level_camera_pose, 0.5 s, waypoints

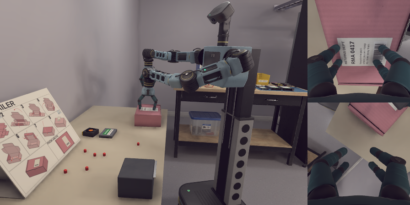R -35 262 1498, 0 100 0, -82 0 -57, 46, tips 18 -31 131, 19 31 131, -19 31 131, -19 -31 131. L -31 375 1306, -3 100 0, 100 3 -2, 79, tips 18 49 131, 19 -47 131, -19 -47 131, -19 42 131. Base. Camera 464, 1 25 97, 100 -3 0
R491566625500600500418500443046t500500500i500500500m500500500r500500500 L492594576497600500600503498079t500500500i500500500m500500500r500500500 B500500500

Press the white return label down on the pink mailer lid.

Ri500501501 L492595576497600500600503498087t500503500i500496500m500495500r500512499
